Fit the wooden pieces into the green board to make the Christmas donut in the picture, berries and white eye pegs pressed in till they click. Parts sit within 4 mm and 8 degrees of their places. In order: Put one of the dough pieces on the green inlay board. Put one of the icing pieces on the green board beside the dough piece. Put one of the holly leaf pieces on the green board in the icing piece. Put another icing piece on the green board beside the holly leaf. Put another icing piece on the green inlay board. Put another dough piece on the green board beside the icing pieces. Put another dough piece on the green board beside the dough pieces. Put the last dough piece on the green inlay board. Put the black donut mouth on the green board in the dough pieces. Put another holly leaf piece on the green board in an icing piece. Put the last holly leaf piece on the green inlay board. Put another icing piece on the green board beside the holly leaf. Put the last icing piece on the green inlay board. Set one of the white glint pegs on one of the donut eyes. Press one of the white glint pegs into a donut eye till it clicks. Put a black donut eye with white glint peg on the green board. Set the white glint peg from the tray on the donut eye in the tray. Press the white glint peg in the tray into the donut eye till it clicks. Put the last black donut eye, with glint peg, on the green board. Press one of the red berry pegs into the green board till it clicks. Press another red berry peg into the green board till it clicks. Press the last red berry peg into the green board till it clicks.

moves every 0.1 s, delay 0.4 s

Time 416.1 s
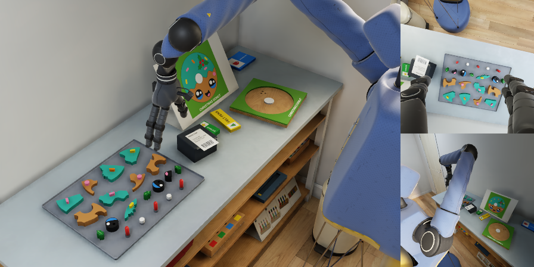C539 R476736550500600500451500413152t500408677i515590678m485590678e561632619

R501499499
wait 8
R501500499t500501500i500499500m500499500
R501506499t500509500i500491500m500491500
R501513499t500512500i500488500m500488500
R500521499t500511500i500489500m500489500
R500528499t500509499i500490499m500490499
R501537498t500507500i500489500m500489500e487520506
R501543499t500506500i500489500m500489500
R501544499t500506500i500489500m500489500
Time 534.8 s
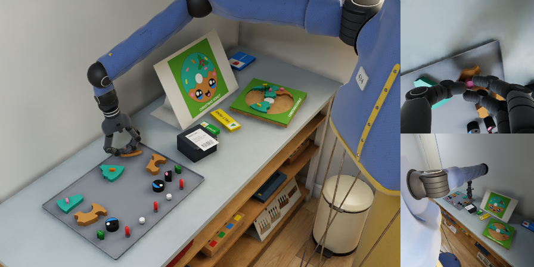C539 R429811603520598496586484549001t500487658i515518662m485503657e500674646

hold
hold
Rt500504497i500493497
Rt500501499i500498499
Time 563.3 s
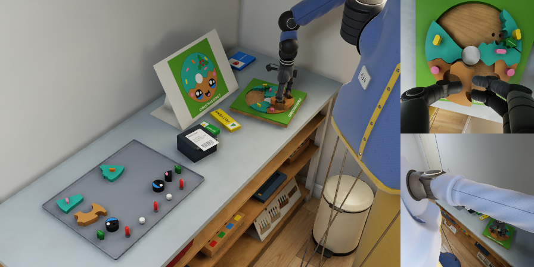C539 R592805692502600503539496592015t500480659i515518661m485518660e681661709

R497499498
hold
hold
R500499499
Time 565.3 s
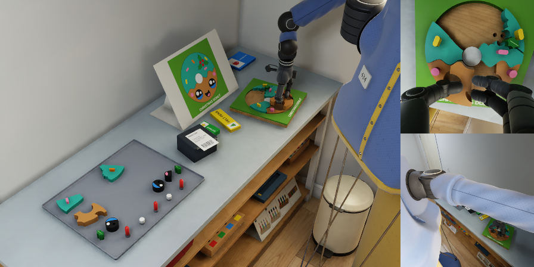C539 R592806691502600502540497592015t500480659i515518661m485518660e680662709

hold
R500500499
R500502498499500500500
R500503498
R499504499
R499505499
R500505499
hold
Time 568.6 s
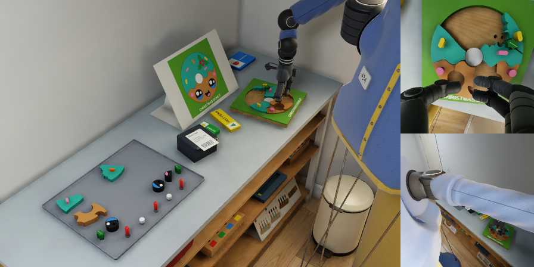C539 R589800688501600501540499592021t500478658i515521660m485521660e678659710

R447493454500496499500t500498500e419508519
R450497455500496500500e417508513
R451498455500496500500e418507507
R452498455500496500500e417505502
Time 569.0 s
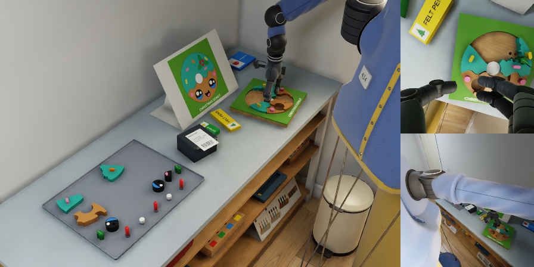C539 R571793673501600501536498593041t500467658i515530660m485531660e656661717

R450497456500497500500e415500497
R453501456500497500500
R452499456500497500500
R453498456499496500500
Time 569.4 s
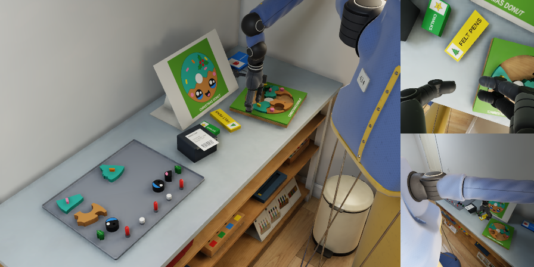C539 R550792655501600502531498595042t500467658i515531660m485532660e620663721

R453498456499496501500
R452498456500497501500
R452498455500497500500
R451498455500496500500
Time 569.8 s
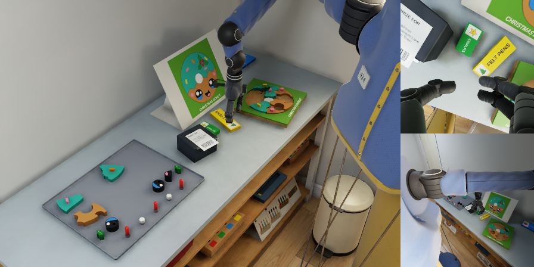C539 R529792637502600502526498597042t500467658i515531660m485532660e584663715

R451498455500496501500e439494465
R449498454500496501500e440492461
R449498455500497501500
R450499455500497501500
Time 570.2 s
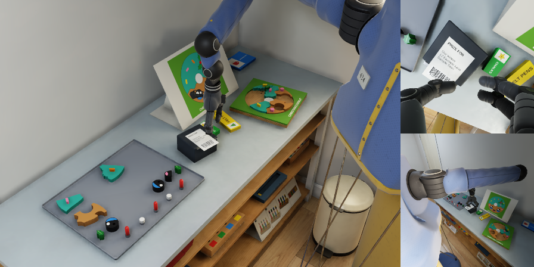C539 R508792619502600502521497598042t500467658i515531660m485532660e554663702

R452498455499496501500
R451498455499496501500e457498456
R450498454500496501500
R450498454500497501500
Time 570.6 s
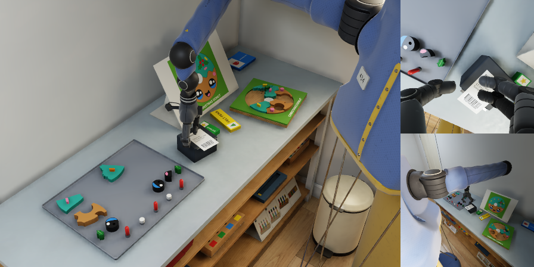C539 R486792600501600502516497599042t500467658i515531660m485532660e529661684

R451498454500497501500
R451498455500496501500
R450498455500496501500e467502445
R450498455500497501500
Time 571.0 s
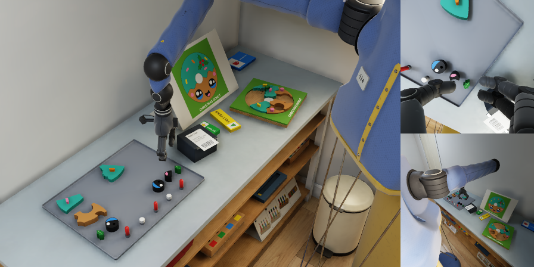C539 R464792581501600502511498599042t500467658i515531660m485532660e511661664

R450498454500497502500
R451498455500496502500
R451499455500496501500
R451501455500496501500
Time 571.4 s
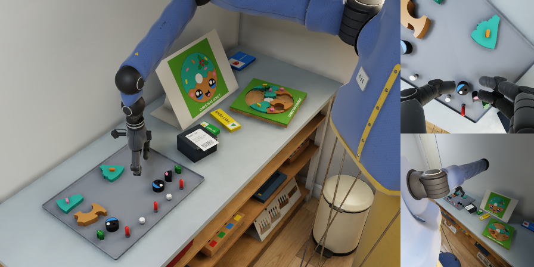C539 R442792562502600502506498600042t500467658i515531660m485532660e497661641

R450504455500496502500
R453509458500496502500
R458514462500497502500
R467519469500498502500
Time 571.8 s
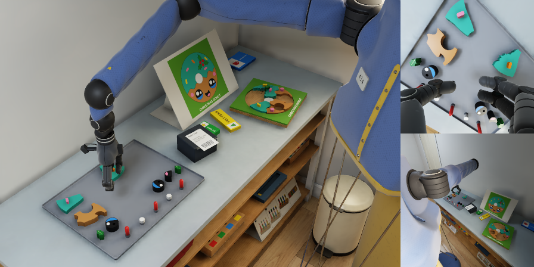C539 R421793543502600502500498600042t500467658i515531660m485532660e487664615

R476523478
R486523488
R495519495
R499511500
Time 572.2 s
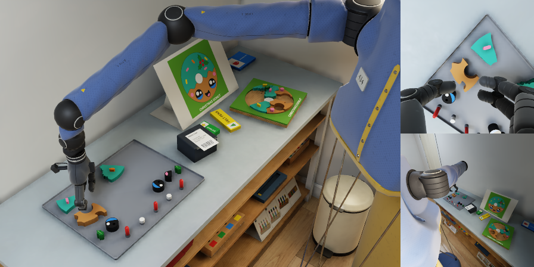C539 R402799527502600502496498600042t500467658i515531660m485532660e484671585

hold
hold
hold
R502499500
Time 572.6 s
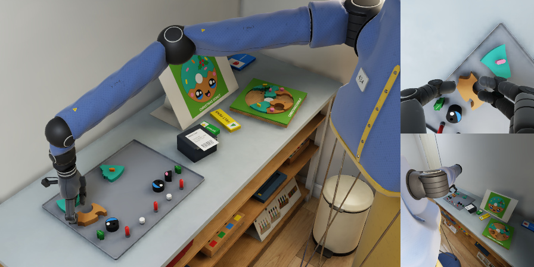C539 R398807524501600502495498600042t500467658i515531660m485532660e484678575

hold
hold
R504498500
R505498501
hold
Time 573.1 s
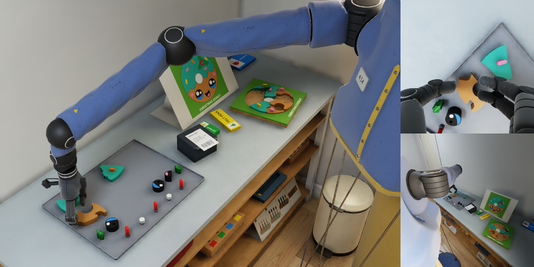C539 R398807524500600502496498600042t500467658i515531660m485532660e484678576

hold
hold
hold
hold
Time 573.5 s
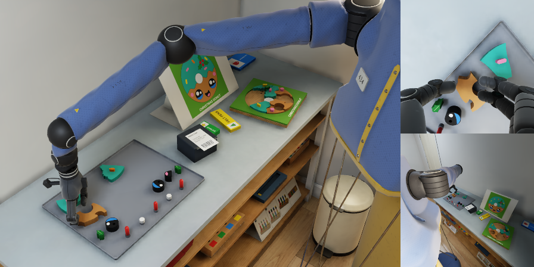C539 R399807524500600502496498600042t500467658i515531660m485532660e484678577

hold
hold
hold
R501498499
hold
R502498499
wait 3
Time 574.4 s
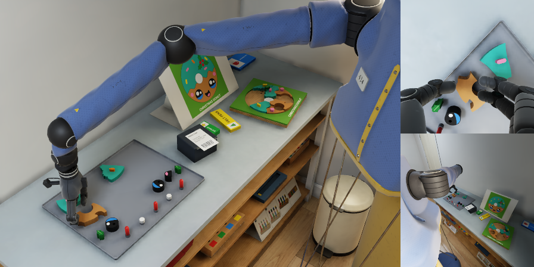C539 R399807524500600502496498600042t500467658i515531660m485532660e484678577

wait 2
R502503499
R501508498
R501511498
R501510498
R502508499
R503506499
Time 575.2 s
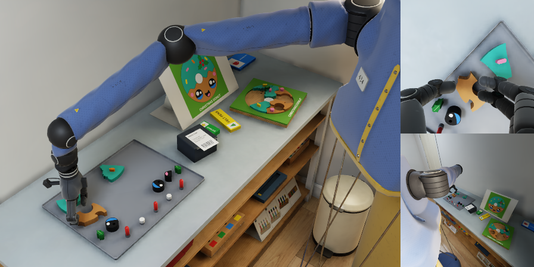C539 R399808524500600502496498600042t500467658i515531660m485532660e485679576

R502502500
hold
hold
Rt500506500i500496500m500496500
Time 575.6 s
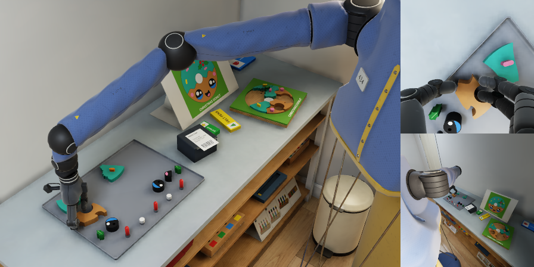C539 R398813523500600502495498600042t500467658i515531660m485532660e485682573

Rt500507500i500495500m500495500
hold
Rt500503500i500495500m500495500
Rt500497500i500500501m500499500
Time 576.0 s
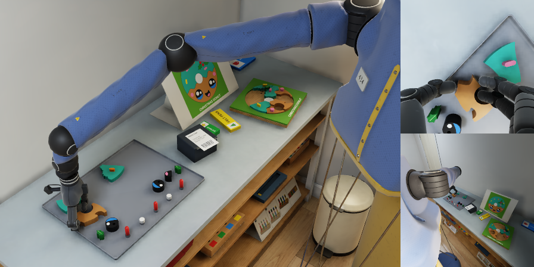C539 R398813523500600502496498600041t500468659i515531660m485531660e485682573

R502499500t500500499i500498499m500498499
Rt500504497i500496498m500496498
Rt500509496i500492497m500492497
Ri500492497
hold
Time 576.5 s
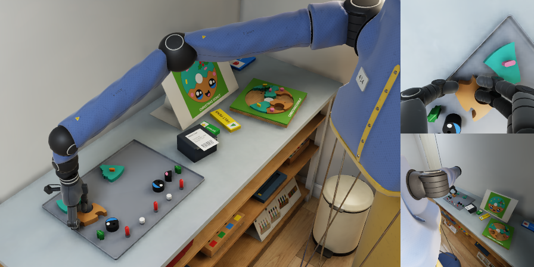C539 R398813524500600502496498600033t500471659i515527660m485527660e485682573

Rt500509496
R502495499
R502491499
R502486500
R502483501
R502483500
R502485499
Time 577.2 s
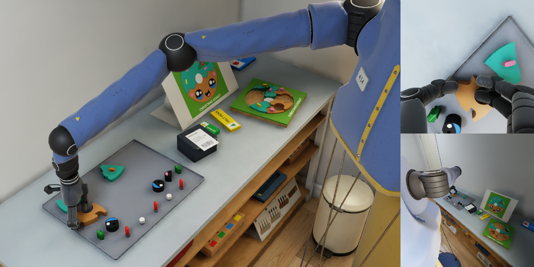C539 R398813523500600502495498600032t500472659i515526660m485526660e485681574

R502490499
hold
hold
hold
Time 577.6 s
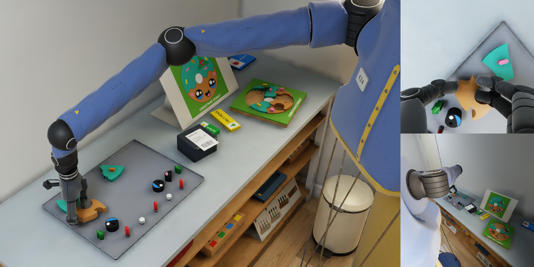C539 R398807524500600502496498600032t500472659i515526660m485526660e484677577

R502491501
R504482502
R510472508
R518470515501501499500
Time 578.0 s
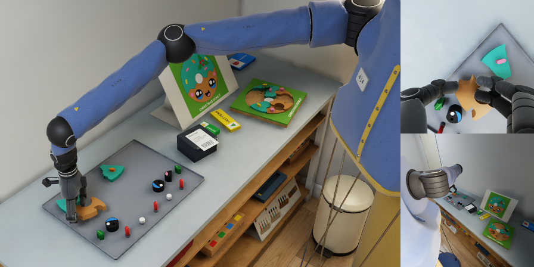C539 R398805524500600502496498600032t500472659i515526660m485526660e484677577

R528470526500503499500
R538475535500506499500e505481560
R545481543500508499500e509486567
R548487544500509499500e513491565
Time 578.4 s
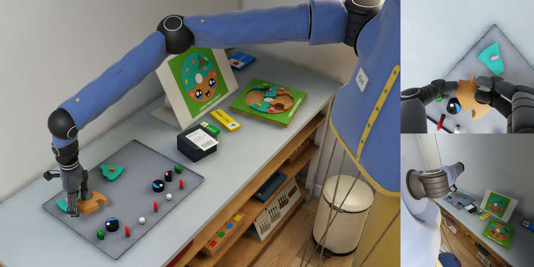C539 R402796527500600502496498600032t500472659i515526660m485526660e484669586

R549493546500509498500
R550497547500509498500
R550499547500509498500
R550499547500508499500
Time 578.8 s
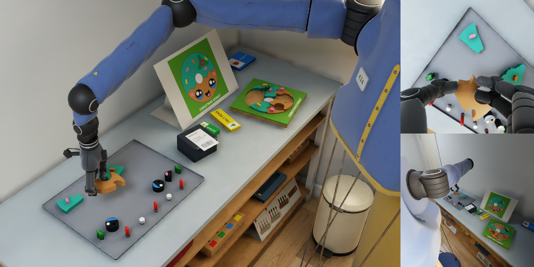C539 R419788543499600502506498600032t500472659i515526660m485526660e488662616

R551499547500508499500
R551499547500508498500
R551499547500508498500
R550499547500508498500
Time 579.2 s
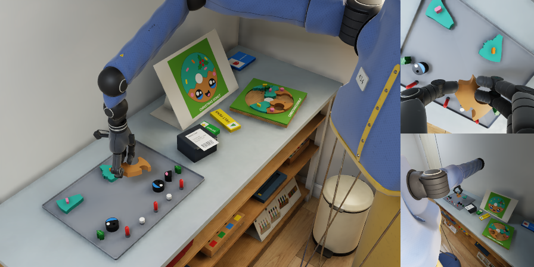C539 R439788563500600502519498598032t500472659i515526660m485526660e498661643

R550499547500507498500e537498548
R550499547501507499500e540496547
R550499546500508499500e542499545
R550499547500508499500
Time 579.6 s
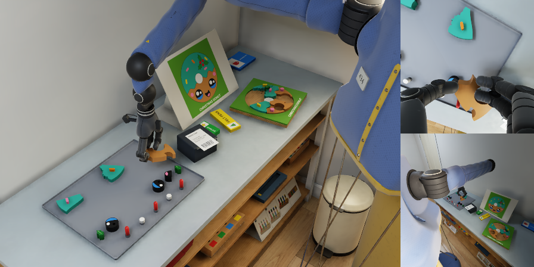C539 R460788583501600502530498595032t500472659i515526660m485526660e512662666

R550498547500508499500
R550499547501508499500
R550499547501508499500
R549498546500508499500e561499538
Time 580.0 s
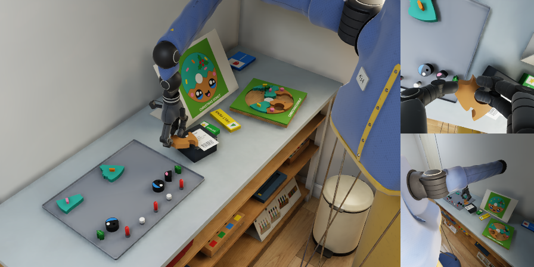C539 R481788603501600501540498592032t500472659i515526660m485526660e531661686

R550498546500508499500
R549498546500507499500
R550499547500507499500
R549499547500508499500
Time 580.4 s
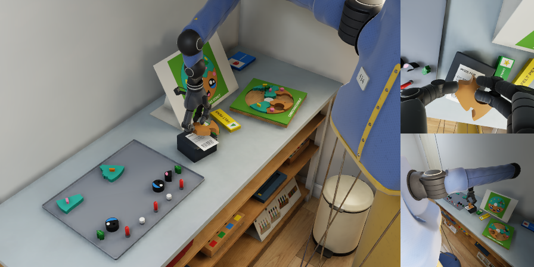C539 R502788623501600502551498586032t500472659i515526660m485526660e556662704

R549499546501508499500
R549499546501508499500e578501516
R550498546500508499500e583501512
R550498547500508500500e585501506
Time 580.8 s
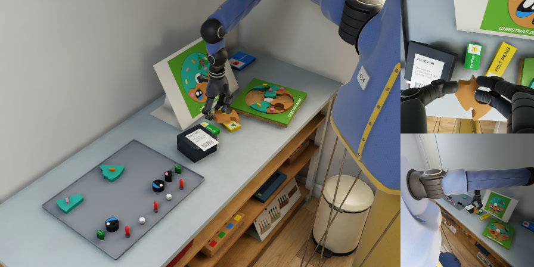C539 R522788643502600501560498580032t500472659i515526660m485526660e587663716

R550499547501508500500e582500501
R549499546501507500500e578498496
R549499546500508499500e576498492
R549500546500508499500e573495489
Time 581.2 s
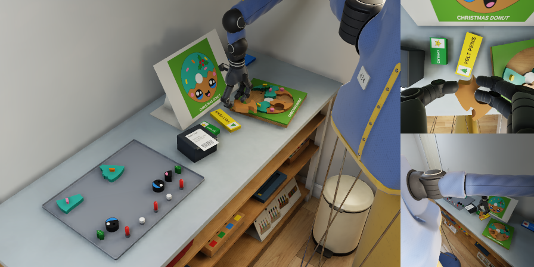C539 R543788663503600500569498573032t500472659i515526660m485526660e622663721

R548502546501509500500e568496485
R548505546501510500500e563496483
R544511542500509500500e551496484
R539517537500506499500
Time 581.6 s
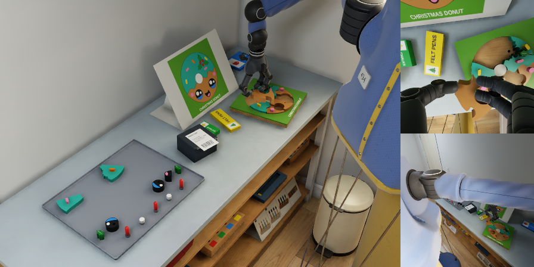C539 R564788682503600500576498565032t500472659i515526660m485526660e654662718

R529521527501503499500
R518522518
R510520509e507512498
R504515503e503515499
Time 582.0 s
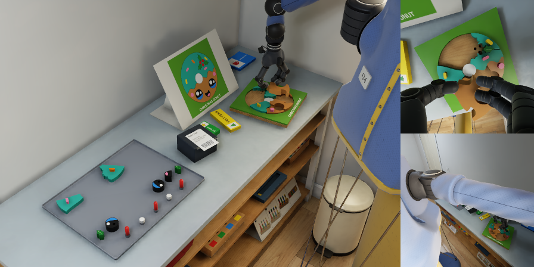C539 R583793700503600499584498555032t500472659i515526660m485526660e676660711

R500507500e500508501
R499501499
hold
hold
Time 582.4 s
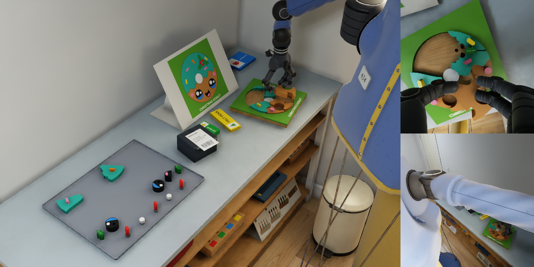C539 R589802706504600500584497554032t500472659i515526660m485526660e680663709

hold
hold
R499499499
R497499498
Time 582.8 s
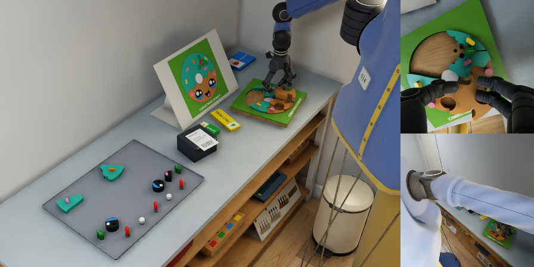C539 R589803706504600500584497554032t500472659i515526660m485526660e679663710

R497499498
hold
hold
hold
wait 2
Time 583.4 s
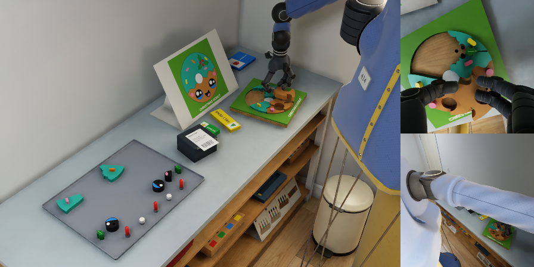C539 R588803706504600500584497554032t500472659i515526660m485526660e678663710

R499501499i500493498
R500503499
R500502499
hold
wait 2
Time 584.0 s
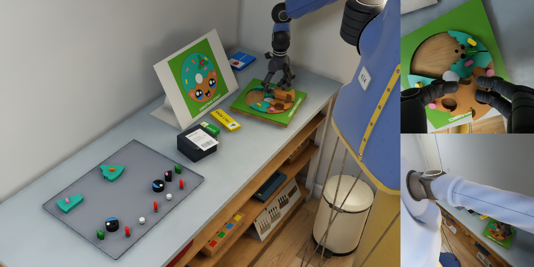C539 R588804706504600500584497554032t500472659i515526660m485526660e678663710

hold
R500500499
R500502499
R499503499
R499503499
hold
R500499499500500501500
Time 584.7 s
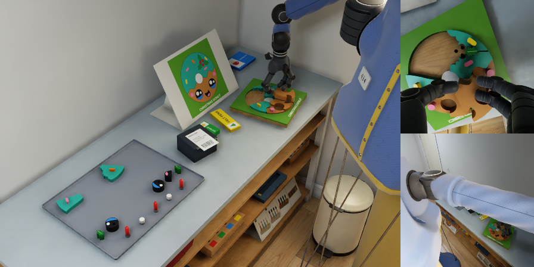C539 R588805706504600500584497554032t500472659i515526660m485526660e678663710

hold
hold
R499501499
R499503499
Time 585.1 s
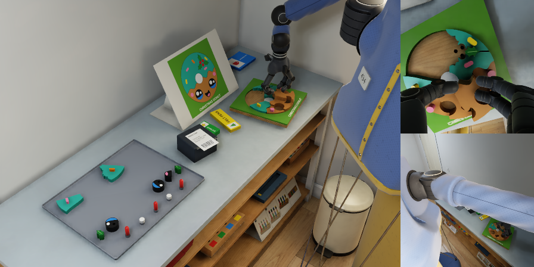C539 R588806706503600500584497554032t500472659i515526660m485526660e678664710

R499504499e496506501
R500504499e497508500
R500505498
R500505498
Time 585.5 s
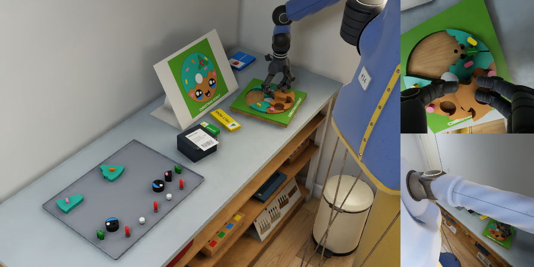C539 R588807706503600500584498554032t500472659i515526660m485526660e678664710

hold
hold
hold
hold
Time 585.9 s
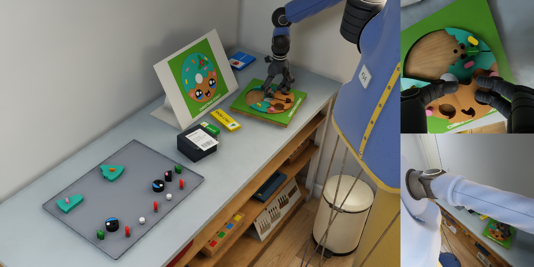C539 R588809705503600500584498554032t500472659i515526660m485526660e677666710

hold
R500494499
R500489499
R499483499499500500500
R499481499498500500500e506498498
R500487499497500501500e505502497
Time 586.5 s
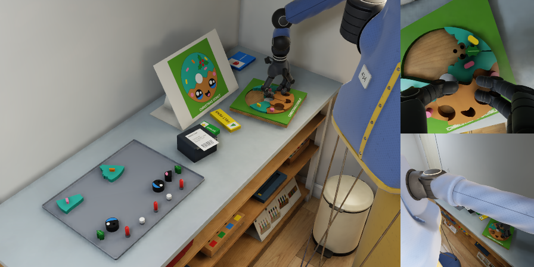C539 R588809706503600500584498554032t500472659i515526660m485526660e678666710

R499495499496500501500
hold
hold
hold
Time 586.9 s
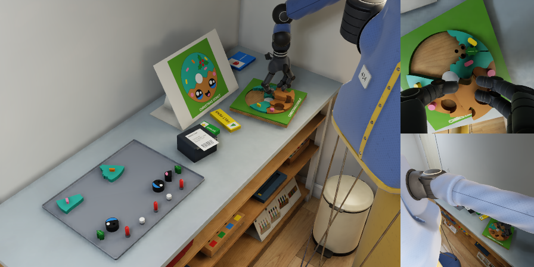C539 R588803706502600498584499554032t500472659i515526660m485526660e681664709

hold
hold
hold
hold
